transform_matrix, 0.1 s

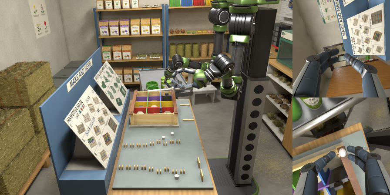R 423 -187 1010, -15 -20 -97, -95 31 8, 29, tips 0 -23 145, 12 22 146, -12 23 146. L 478 510 1322, 99 -16 0, 5 33 -94, 12, tips 0 15 145, 12 -14 147, -12 -14 147. Base. Camera 598 1597 1710, 2 -91 -40, -100 0 -4
right matrix: -0.288 -0.946 -0.152 0.423 -0.928 0.314 -0.200 -0.187 0.237 0.084 -0.968 1.010; gripper: 0.029; thumb: 0.000 -0.023 0.145; index: 0.012 0.022 0.146; middle: -0.012 0.023 0.146
left matrix: -0.150 0.048 0.987 0.478 -0.932 0.328 -0.158 0.510 -0.331 -0.944 -0.004 1.322; gripper: 0.012; thumb: 0.000 0.015 0.145; index: 0.012 -0.014 0.147; middle: -0.012 -0.014 0.147
base: 0.000 0.000 0.000

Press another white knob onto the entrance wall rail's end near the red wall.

right matrix: -0.283 -0.947 -0.152 0.425 -0.929 0.310 -0.200 -0.181 0.237 0.084 -0.968 1.034; thumb: 0.000 -0.024 0.145; index: 0.012 0.023 0.146; middle: -0.012 0.023 0.147
left matrix: -0.150 0.049 0.987 0.478 -0.932 0.326 -0.158 0.510 -0.330 -0.944 -0.003 1.322; thumb: 0.000 0.014 0.145; middle: -0.012 -0.015 0.146
